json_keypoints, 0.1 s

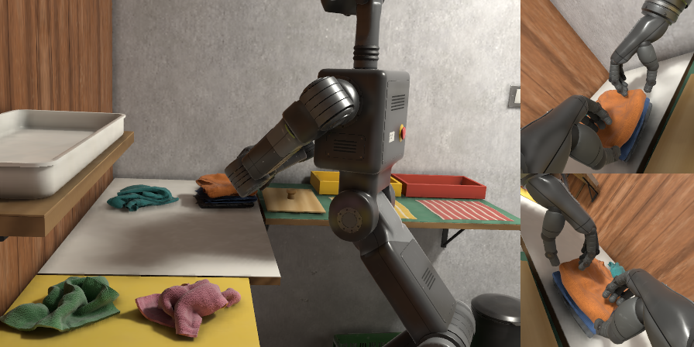R 463 -277 886, 15 36 -92, 35 85 39, 36, tips 15 21 124, 21 73 125, 4 73 125, -13 73 122, -27 75 109. L 391 -187 885, 39 -2 -92, -92 4 -39, 37, tips 15 -21 125, 21 -73 126, 4 -73 125, -12 -73 122, -28 -75 109. Base. Camera -407 1384 1283, 44 -88 -20, -89 -46 5
{"right": {"points": [444.7, -320.3, 995.9, 453.2, -300.8, 874.5, 473.1, -253.2, 896.5], "thumb": [15.0, 21.4, 124.3], "index": [20.9, 72.5, 125.2], "middle": [4.2, 72.5, 125.0], "ring": [-12.5, 72.7, 121.6], "little": [-27.3, 75.0, 109.2]}, "left": {"points": [343.4, -184.3, 995.3, 364.4, -185.7, 873.7, 416.7, -188.1, 896.2], "thumb": [14.7, -20.7, 124.8], "index": [20.7, -72.8, 125.7], "middle": [4.0, -72.6, 124.9], "ring": [-12.5, -72.9, 121.5], "little": [-27.5, -74.9, 109.2]}, "base": [0.0, 0.0, 0.000]}

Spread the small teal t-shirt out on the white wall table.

{"right": {"points": [447.7, -317.1, 1016.9, 454.3, -302.1, 894.8, 474.5, -253.6, 914.7], "thumb": [14.8, 21.5, 124.3], "index": [20.9, 72.8, 125.3], "middle": [4.3, 72.5, 125.0], "ring": [-12.5, 72.8, 121.6], "little": [-27.5, 74.8, 108.7]}, "left": {"points": [347.7, -183.0, 1016.6, 363.1, -184.0, 894.2, 416.5, -186.5, 914.2], "thumb": [14.7, -20.6, 124.6], "index": [20.4, -73.1, 125.0], "middle": [4.4, -73.1, 124.7], "ring": [-12.3, -73.7, 121.5], "little": [-27.2, -74.4, 109.0]}}
